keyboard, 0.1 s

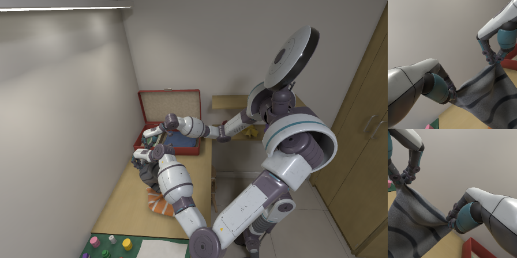R -360 777 959, -35 94 -4, -93 -35 -12, 0, tips 20 49 153, 33 63 155, 7 57 152. L -358 759 768, -36 92 12, 88 39 -29, 0, tips 21 -49 154, 26 -68 155, 5 -62 155. Base. Camera 1056, -3 56 83, 100 6 0

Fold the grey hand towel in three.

R> d10 r14 w4 j1 L> d9 r12 w3 j1
